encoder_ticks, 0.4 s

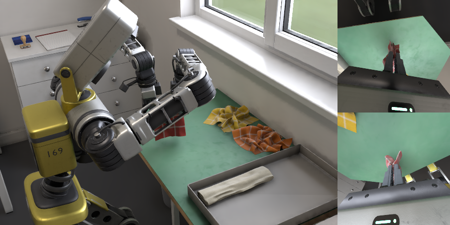R joints 110 1 -102 78 -61 83 93, 414 65 139, -10 4 -99, -35 -94 0, 5. L joints 125 37 -109 131 108 -73 67, 317 101 138, 10 -4 -99, 35 94 0, 6. Torso joints 298. Base. Camera -151 -1078 875, 35 79 -50, 90 -44 -5
3304,2065,883,2931,1349,2995,3101,5,3468,2475,813,3536,3274,1213,2806,6,298,0,0,2048

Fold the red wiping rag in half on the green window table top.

3282,1972,905,2836,1338,3031,2945,7,3505,2487,785,3575,3278,1220,2992,4,300,0,0,2048
